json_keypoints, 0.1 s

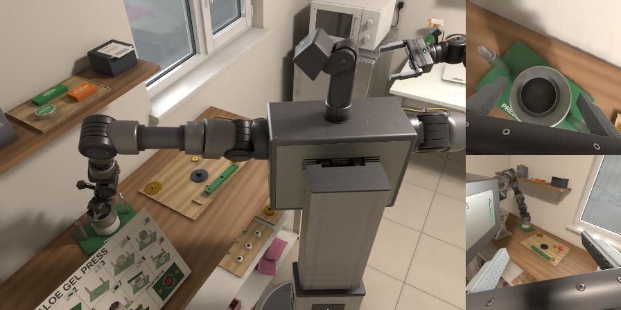R 375 -234 556, -4 99 -15, 92 10 38, 110. L 164 823 111, 18 47 -87, 93 -37 0, 106. Base. Camera -723 218 1156, 74 6 -66, 2 -100 -7
{"right": {"points": [379.5, -352.4, 574.4, 314.7, -240.2, 531.7, 434.5, -227.7, 580.7]}, "left": {"points": [142.1, 767.6, 215.3, 222.4, 800.5, 111.3, 105.5, 846.5, 111.5]}, "base": [0.0, 0.0, 0.000]}

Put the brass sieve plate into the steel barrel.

{"right": {"points": [379.0, -353.3, 574.3, 314.3, -241.0, 531.7, 434.0, -228.6, 580.7]}, "left": {"points": [154.7, 761.3, 249.8, 228.5, 800.5, 146.9, 123.6, 841.7, 149.2]}, "base": [0.1, 0.0, 0.000]}
